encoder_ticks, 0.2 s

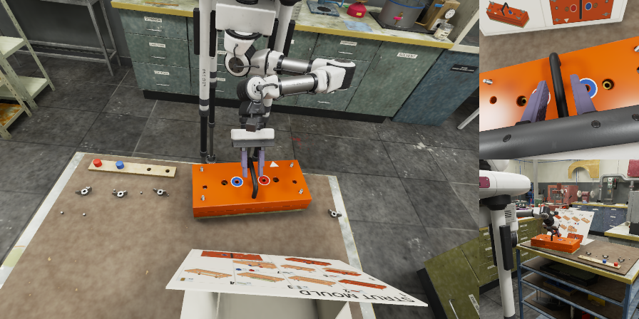R joints -74 97 77 133 115 81 -73, 722 62 127, 65 12 -75, 18 -98 0, 33. Torso joints 627. Base. Camera 1126 -7 649, -65 4 -76, -5 99 10
1211,3152,2926,3566,3361,2975,1217,33,627,0,0,2048

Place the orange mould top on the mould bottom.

1211,3151,2928,3567,3363,2975,1216,40,627,0,0,2048
